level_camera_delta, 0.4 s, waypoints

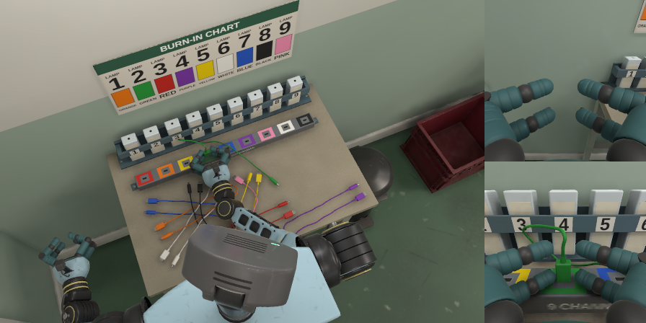R -132 1261 615, -37 2 93, 93 -1 37, 20, tips 19 -19 109, 19 17 109, -19 18 109, -19 -19 109. L -489 1151 306, -37 9 93, 93 0 37, 22, tips 19 19 109, 19 -19 109, -19 -19 109, -19 19 109. Base. Camera 2125, -1 91 41, 100 1 0

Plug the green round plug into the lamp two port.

R551470470501500500503t500499500i500502501m500501500r500499500 L500500500500500500501i500500500m500500500r500500500 B501499499
